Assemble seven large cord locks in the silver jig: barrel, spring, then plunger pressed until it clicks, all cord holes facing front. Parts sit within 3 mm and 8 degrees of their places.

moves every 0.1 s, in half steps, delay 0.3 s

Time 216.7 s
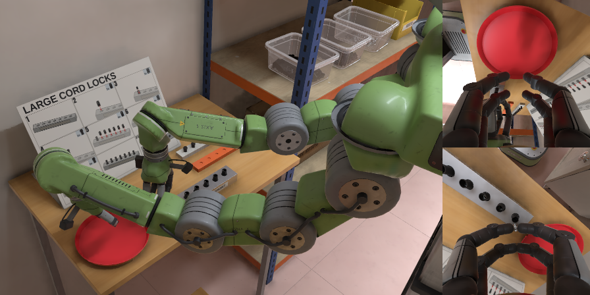C539 R466716458500600500486500401004t518489630i518510630m482507630r482494630e544657462 L439709438523589539414500551021t518519646i518481646m482482646r482519647e499668398

hold
R505496502
hold
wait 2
R504516502
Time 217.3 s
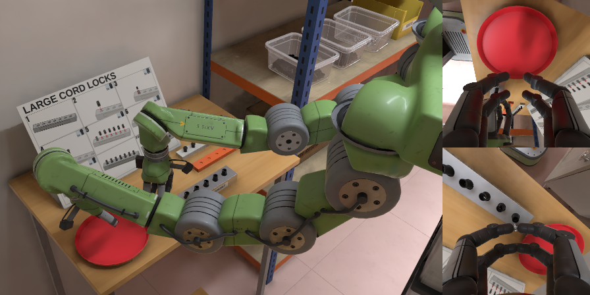C539 R467716458500600500486500401004t518489630i518510630m482507630r482494630e544658462 L439709438523589539414500551021t518519646i518481646m482482646r482519647e499668398

R504534502
R505538502
R504526500
hold
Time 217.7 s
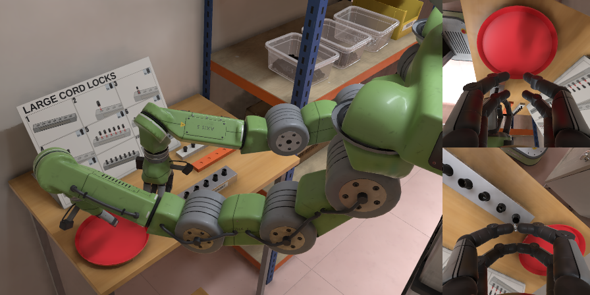C539 R467718458500600500486500401004t518489630i518510630m482507630r482494630e544658462 L439709438523589539414500551021t518519646i518481646m482482646r482519647e499668398

R504502500
hold
hold
R503498501i500497499m500497498r500503498
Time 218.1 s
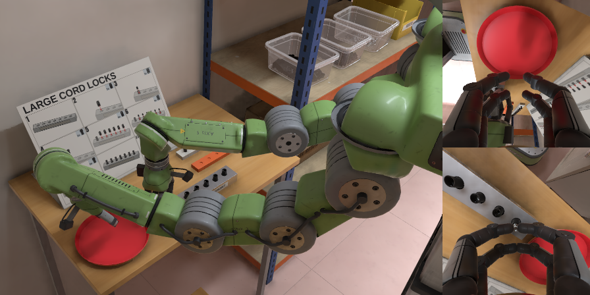C539 R467723458500600500486500401004t518489630i518510630m482507630r482494630e544659462 L439709438523589539414500551021t518519646i518481646m482482646r482519647e499668398

Rt500501500i500499500m500499500r500501500
Rt500499500i500501500m500501500r500499500
Rt500498500m500501500
Rt500498500i500502500m500502500r500498500
Rt500497500i500502500m500503500r500497500
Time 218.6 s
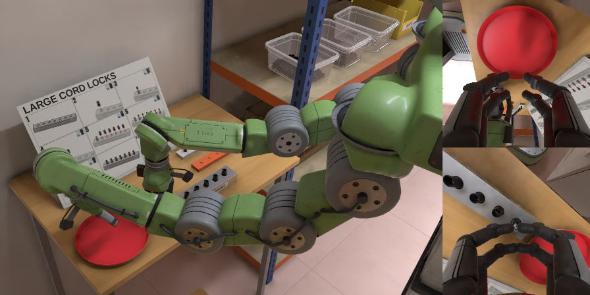C539 R467723458500600500486500401005t518489630i518510630m482507630r482494630e544659462 L439709438523589539414500551021t518519646i518481646m482482646r482519647e499668398

R504494500t500496500i500505500m500506500r500494500
R504490500t500498500i500503500m500506500r500493500
R505482502
R505476502i500501500r500497501
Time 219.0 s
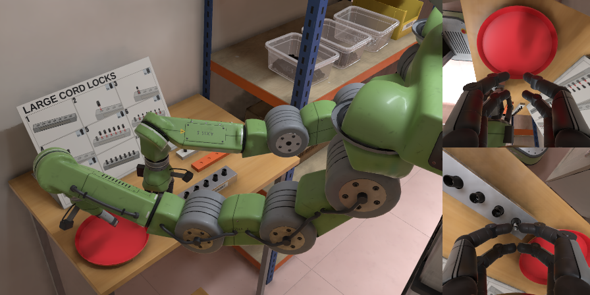C539 R467723458500600500486500401009t518487631i518512630m482509630r482492630e544659462 L439709438523589539414500551021t518519646i518481646m482482646r482519647e499668398

R504474502
R504476500
R504484500r500499500
hold
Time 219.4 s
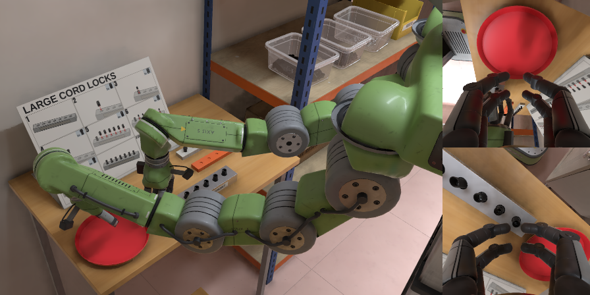C539 R467720458500600500486500401015t518484631i518515630m482515630r482486630e544659463 L439709438523589539414500551021t518519646i518481646m482482646r482519647e499668398

hold
hold
Rt500498503i500502503m500503503r500498503
Rt500486512i500514512m500515512r500486512
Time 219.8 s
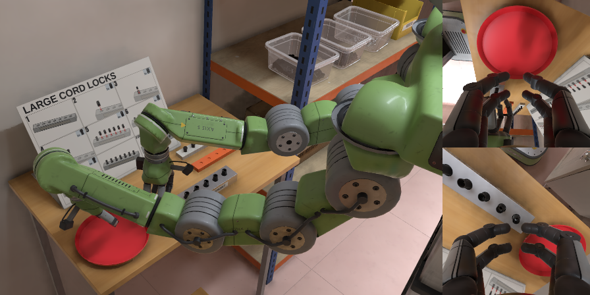C539 R467717458500600500486500401015t518484631i518515630m482515630r482485631e544658462 L439709438523589539414500551021t518519646i518481646m482482646r482519647e499668398

Rt500468517i500535518m500536518r500465518
Rt500453512i500547513m500547513r500453513
Rt500461505i500542504m500542504r500458504
Rt500473498i500526498m500526498r500474498
Rt500488498
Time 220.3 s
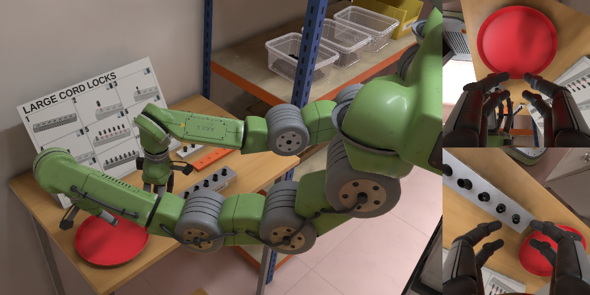C539 R467717458500600500486500401062t518461646i518539647m482539646r482461647e544658462 L439709438523589539414500551021t518519646i518481646m482482646r482519647e499668398

hold
hold
R513496527500500504500t500511500i500495500m500494500r500505500
R524496555500498509500t500513500i500489500m500489500r500511500
R535498581501498511500t500511500i500489500m500488500
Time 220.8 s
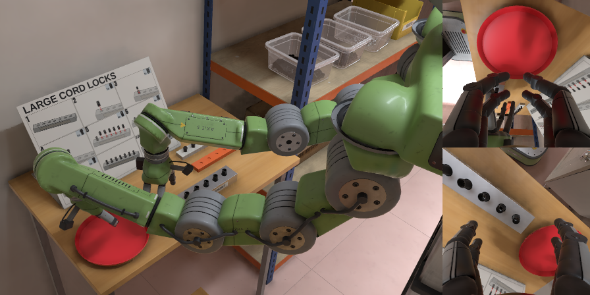C539 R467717458500600500486500401126t518426647i518573647m482573647r482427647e544658462 L439709438523589539414500551021t518519646i518481646m482482646r482519647e499668398

R540498595502498512500t500507499i500490499m500489499r500509499
R541498601502496512500t500506499i500490499m500489499r500510499
R540498599502496512500t500505500i500489500m500489500r500510500
R540496599503496514500t500505500i500488500m500487500r500511500
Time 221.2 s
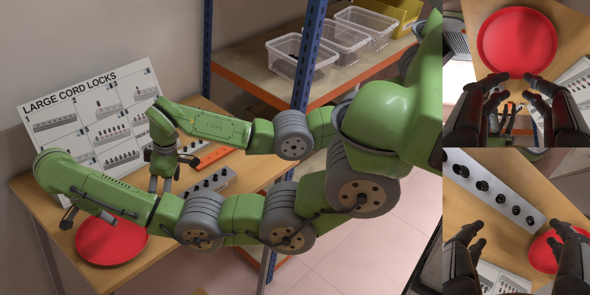C539 R470717468495600500487500401109t518438647i518563647m482563647r482436647e550666467 L439709438523589539414500551021t518519646i518481646m482482646r482519647e499668398

R540498599502498515500t500506500i500488500m500487500r500512500
R541498601501498513500t500508500i500488500m500488500r500511500
R541496601502498512500t500508500i500488500m500488500r500511500
R540496599503496514500t500508500i500488500m500488500r500512500
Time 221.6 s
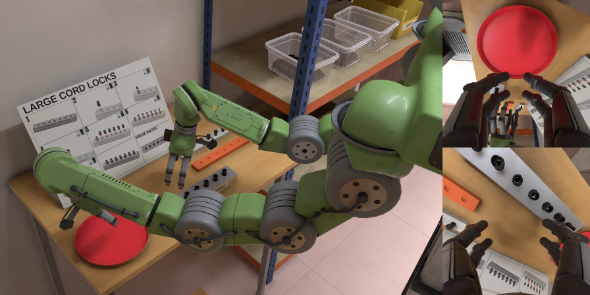C539 R477717489485599501490500400089t518445647i518550647m482549646r482448647e561676476 L439709438523589539414500551021t518519646i518481646m482482646r482519647e499668398

R540498599502496515500t500508500i500488500m500488500r500512500
R540498599501496513500t500509500i500488500m500488500r500512500
R540498599501498513500t500512500i500488500m500488500r500512500
R540496599502498515500t500512500i500495500m500495500r500512500
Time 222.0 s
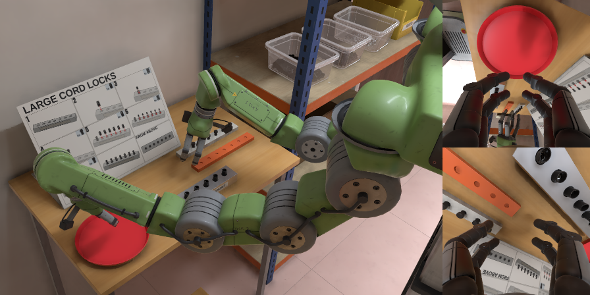C539 R485716510474597502492500400065t518455646i518536647m482534646r482462647e570681484 L439709438523589539414500551021t518519646i518481646m482482646r482519647e499668398

R540498599502498515500t500512500i500495500m500495500r500506500
R538500591502498512500t500512500i500496500r500505500
R533502578501498511500t500503499i500492498m500493498r500507498
R522512552500498509500t500513495i500477491m500478491r500523491
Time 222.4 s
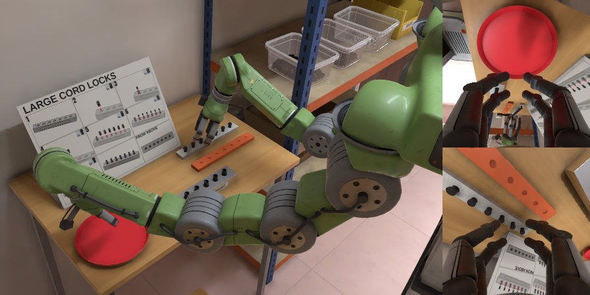C539 R492716531465593501495499400039t518468647i518523647m482521647r482476647e577683492 L439709438523589539414500551021t518519646i518481646m482482646r482519647e499668398

R513520527t500503500i500500501m500501500r500499500
R507516508t500508498i500492497m500492497r500508497
R503506501t500497503i500511504m500511505r500489504
Ri500508502m500508503
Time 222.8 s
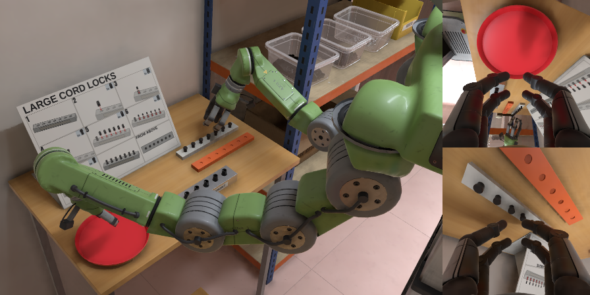C539 R498717547457590501497499400018t518479645i518513644m482512644r482487644e581684498 L439709438523589539414500551021t518519646i518481646m482482646r482519647e499668398

hold
hold
hold
hold
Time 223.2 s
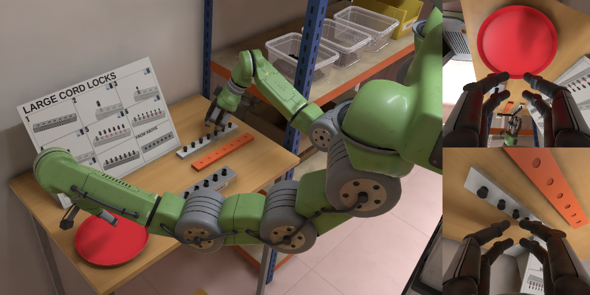C539 R499719548457590501497499400017t518482646i518515646m482515646r482485646e582684498 L439709438523589539414500551021t518519646i518481646m482482646r482519647e499668398

hold
R501498497
hold
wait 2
R502512499500498500500
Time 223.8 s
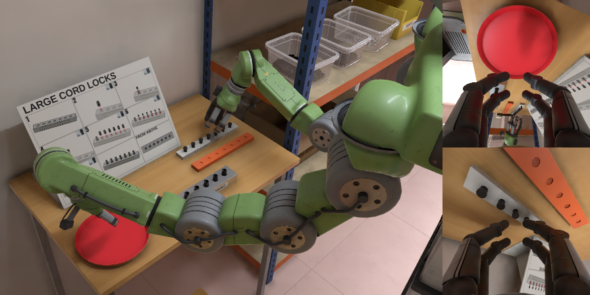C539 R498719548457590501497500400022t518481647i518519646m482519647r482482647e582684498 L439709438523589539414500551021t518519646i518481646m482482646r482519647e499668398

R502524499500496500500
R502526499
R503520501
R503510498
hold
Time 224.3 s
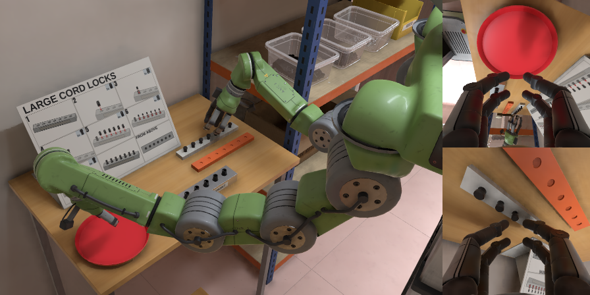C539 R498722548457590500498500400022t518481647i518519646m482519647r482482647e582685498 L439709438523589539414500551021t518519646i518481646m482482646r482519647e499668398

hold
hold
Rt500506500i500496500m500495500r500505500
hold
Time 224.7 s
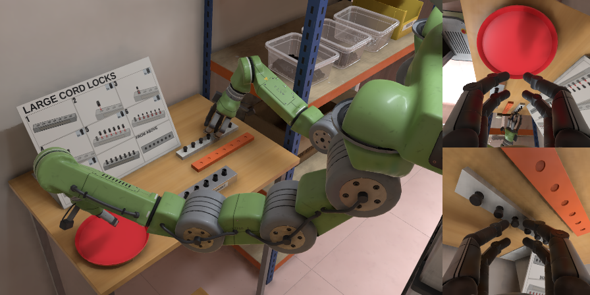C539 R498724548457590500498500400022t518481647i518519646m482519647r482482647e582686498 L439709438523589539414500551021t518519646i518481646m482482646r482519647e499668398

Rt500506500i500495500m500495500r500505500
Rt500506500i500495500m500495500r500505500
Rt500501500i500495500m500495500r500505500
Ri500501500m500495500r500505500
